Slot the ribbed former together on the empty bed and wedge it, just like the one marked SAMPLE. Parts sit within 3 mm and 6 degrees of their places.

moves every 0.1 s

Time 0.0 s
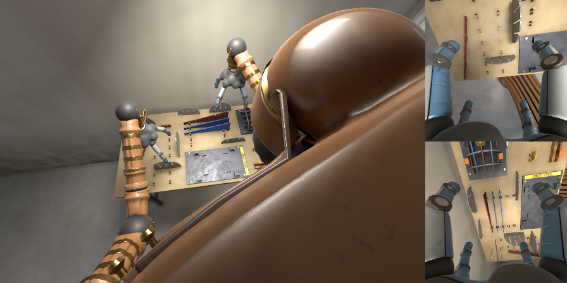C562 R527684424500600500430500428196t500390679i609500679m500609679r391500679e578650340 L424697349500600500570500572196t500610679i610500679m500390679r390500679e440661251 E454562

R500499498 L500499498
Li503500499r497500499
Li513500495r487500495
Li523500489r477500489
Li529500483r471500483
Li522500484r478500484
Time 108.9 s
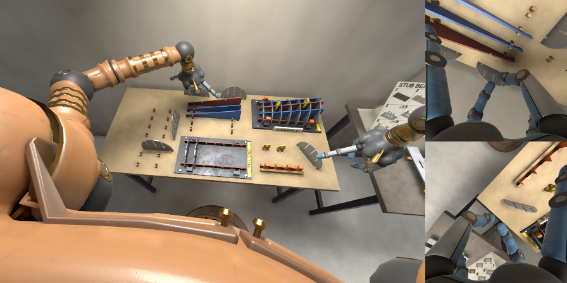C562 R644663318500600500506500600014t500483679i646500658m500517679r357500660e672583217 L476680433505597525459525412014t500517678i643500660m500483679r354500658e391601353 E517562

L497498550506480494500i503500497e523506511
L498504535505486496500e519507507
L499509520504492497500i503500497e514508504
L499510509503496499500
L499508502
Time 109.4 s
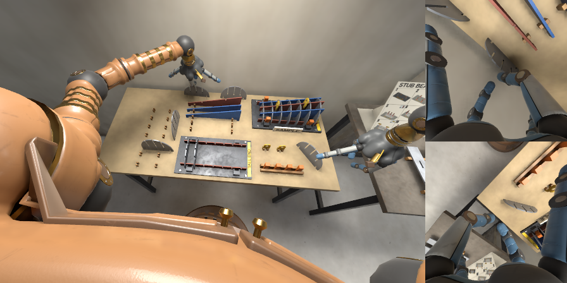C562 R644663317500600500506500600014t500483679i646500658m500517679r357500660e672583217 L475683454505594533487533407014t500517678i642500661m500483679r354500658e399604356 E517562

Li503500497
hold
hold
L499507499i503500497
L498515499
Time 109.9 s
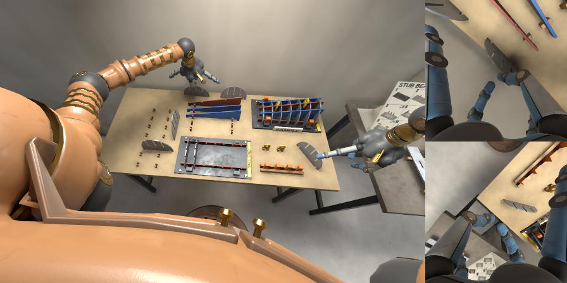C562 R644663318500600500506500600014t500483679i646500658m500517679r357500660e672583217 L475685454504594533487534407014t500517678i641500662m500483679r354500658e399605355 E517562

L498522499i503500497
L498525500501500499500i503500497
L499521499i506500494e506509499
L498514499
L499506499
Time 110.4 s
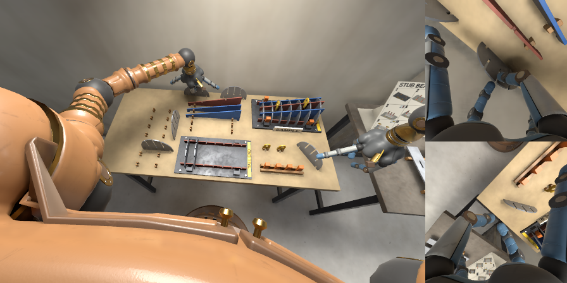C562 R644663317500600500506500600014t500483679i646500658m500517679r357500660e672583217 L474696454505594534487534407014t500517678i640500663m500483679r354500658e401610354 E517562

L500502498
hold
hold
Lt500498501m500503500
L499500499t500496501m500505500
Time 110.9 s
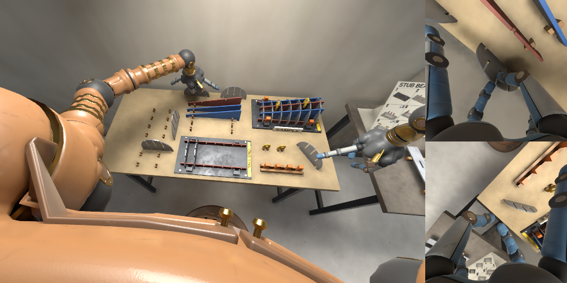C562 R644663318500600500506500600014t500483679i646500658m500517679r357500660e672583217 L474697454505594534487535407012t500516679i640500663m500484679r354500658e401611354 E517562

Lt500495500m500506500
Lt500494499m500506499
Lt500494499m500506499
Lt500495497m500508495
Lt500485490i503500498m500524484r506500505
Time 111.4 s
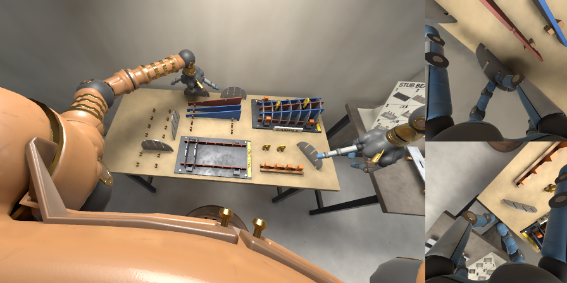C562 R644663318500600500506500600014t500483679i646500658m500517679r357500660e672583217 L474697454505594534487534407002t500511679i640500663m500490679r354500658e401611354 E517562

Lt500476482i499500501m500537470r508500506
Lt500473479i495500504m500539467r508500506
Lt500473480i492500506r508500506
L499497499i492500506m500537469r508500505
L499494499i494500504r508500505
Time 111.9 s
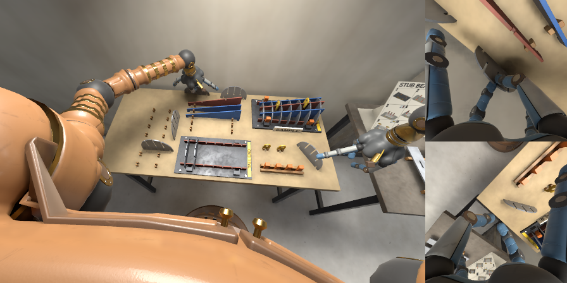C562 R644663317500600500506500600014t500483679i646500658m500517679r357500660e672583216 L474697454505594534487534407000t500509678i633500668m500492677r368500667e402611353 E517562

L499488499i494500504r508500505
L499481499i495500503r507500504
L499466499i495500503r507500504
L499455497500501500500i496500502r507500504e494479507
L501454485499505501500i496500502e489476505
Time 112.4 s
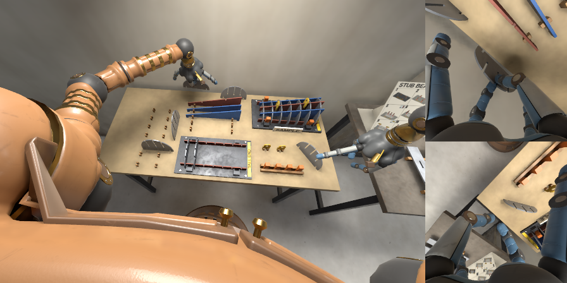C562 R644663317500600500506500600014t500483679i646500658m500517679r357500660e672583216 L474682453505594534485534407000t500509678i625500673m500492677r378500674e398605354 E517562

L504462470498511503500i496500502r505500503e485481500
L506477456497517504500i496500502r505500503e483488496
L507491446496521505500e483493493
L508499441495522505500i496500502e484495492
L508500441495523505500e486494493
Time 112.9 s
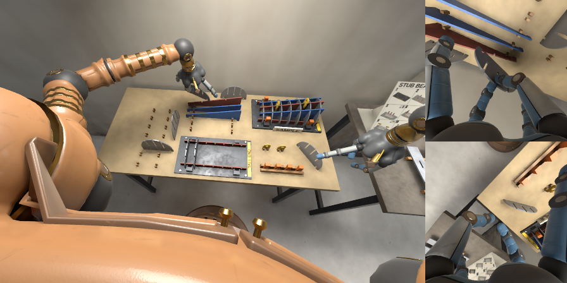C562 R644663317500600500506500600014t500483679i646500658m500517679r357500660e672583217 L479674427508596527452527417000t500509678i620500676m500492677r384500677e387599351 E517562

L508499441496524504500e487494493
L508499440495523504500e488493494
L508499440495523504500e491493496
L508499441496524503500e492494496
L508499440496524502500e494493497
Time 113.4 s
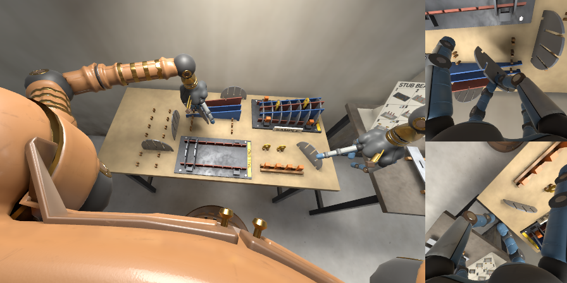C562 R644663318500600500506500600014t500483679i646500658m500517679r357500660e672583217 L483674398510598518421519442000t500509678i619500676m500492677r384500677e379595346 E517562

L508499440495524502500
L508499440496524502500
L508499441496524501500
L508499441496523500500e499495501
L508499441496523500500e502496503
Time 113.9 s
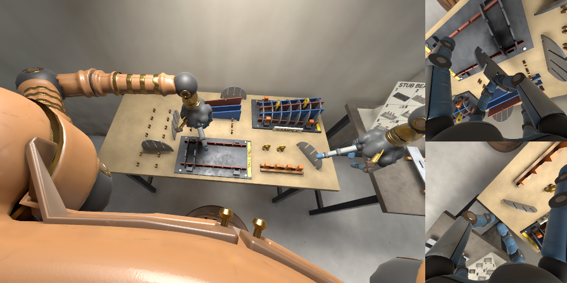C562 R644663318500600500506500600014t500483679i646500658m500517679r357500660e672583217 L488674362513599506402514485000t500509678i619500676m500492677r384500677e376593345 E517562

L508503444497522500500e506499505
L507509452497520500500
L504517470497512500500
L501521488498504500500
L499517497
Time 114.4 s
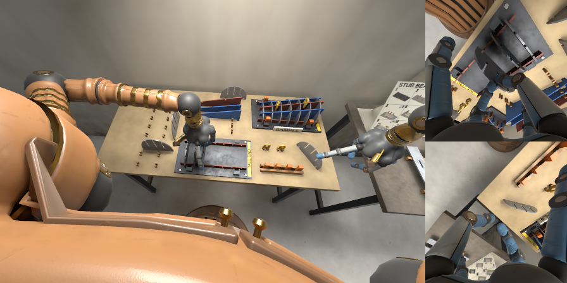C562 R644663318500600500506500600014t500483679i646500658m500517679r357500660e672583217 L491681346513599499401513508000t500509678i619500676m500492677r384500677e378596346 E517562

L499509499t500473479i498500500m499536470
hold
L499499499i498500501
hold
hold
Lt500474480i499500500m500538468
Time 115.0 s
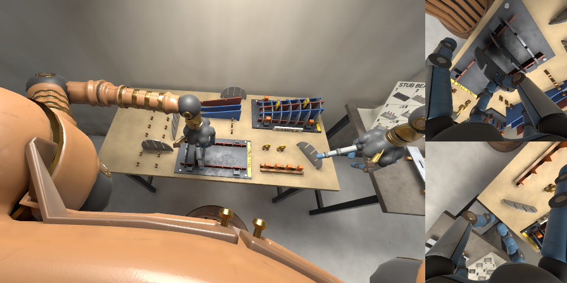C562 R644663318500600500506500600014t500483679i646500658m500517679r357500660e672583217 L491684345514599499401514507000t500509678i616500677m500492677r384500677e379597345 E517562

L499501500
L500503500
L500503499
L499503499500500501500
L499503499
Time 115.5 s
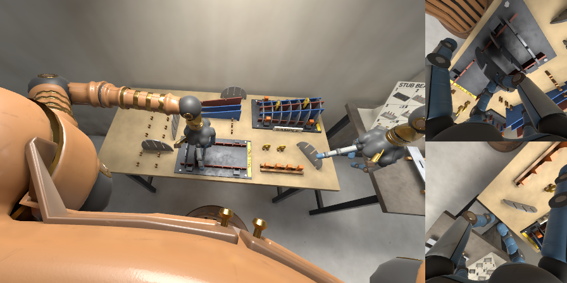C562 R644663318500600500506500600014t500483679i646500658m500517679r357500660e672583217 L491686346513599499401513507000t500509678i615500677m500492677r384500677e379598346 E517562

L499504499
L499504499
L499503499
L499503499
L498504499
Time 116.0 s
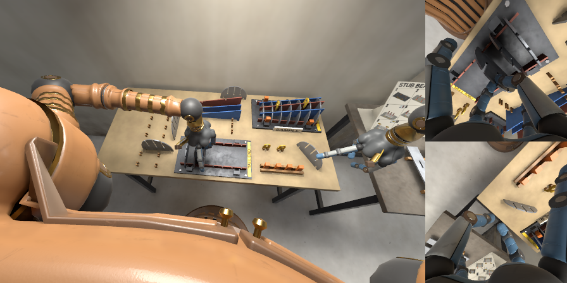C562 R644663318500600500506500600014t500483679i646500658m500517679r357500660e672583217 L491689345513599499401513507000t500509678i615500677m500492677r384500677e380600345 E517562

L498504500
L499503500
L499503499
L499504498
L499504499
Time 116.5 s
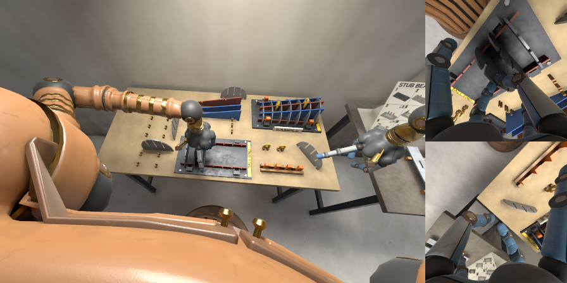C562 R644663318500600500506500600014t500483679i646500658m500517679r357500660e672583217 L491692346513599499401513507000t500509678i615500677m500492677r384500677e380601345 E517562

L499503499
L499503499
L499504499500499500500
L499504500
L499503500
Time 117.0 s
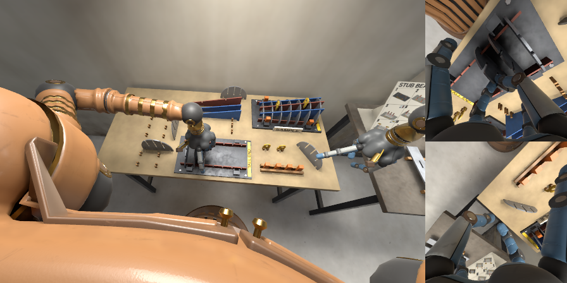C562 R644663318500600500506500600014t500483679i646500658m500517679r357500660e672583217 L491695346513599499401513506000t500509677i615500677m500492677r384500677e381603344 E517562

hold
hold
hold
Lt500486491m500521486
L499500499t500500501m500501500
L498499499t500501500m500499500
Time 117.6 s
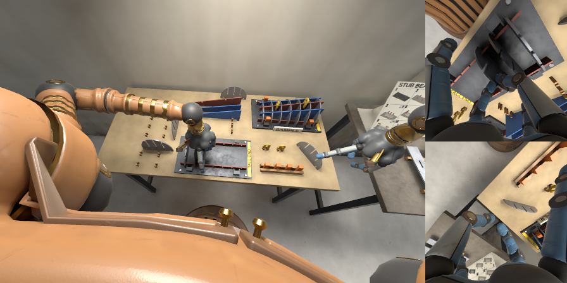C562 R644663318500600500506500600014t500483679i646500658m500517679r357500660e672583218 L491694346512599499401513506000t500511679i615500677m500491678r384500677e381603344 E517562

L498498500t500501499m500499500
L499492500t500501499m500499499
L500483499t500502499m500498499
L504472499t500503499m500497499
L512467498500499500500t500502500i504500498m500496500r496500498
